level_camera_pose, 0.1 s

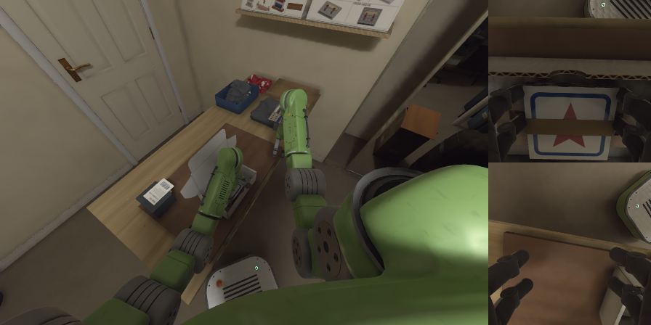R 177 594 522, 0 100 0, -34 0 -94, 86, tips 18 -51 147, 18 51 146, -18 52 146, -18 -51 146. L -50 718 358, 0 100 0, -54 0 -84, 94, tips 18 56 147, 18 -54 147, -18 -54 147, -18 56 147. Base. Camera 1544, 0 81 59, 100 0 0
R544649380500600500466500406086t500500500i500500500m500500500r500500500 L487679340500600500446500416094t500500500i500500500m500500500r500500500 B500500500

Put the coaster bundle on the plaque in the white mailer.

R544649380500600500466500406087 L487680339500600500446500416096t500501500i500499500m500499500r500501500
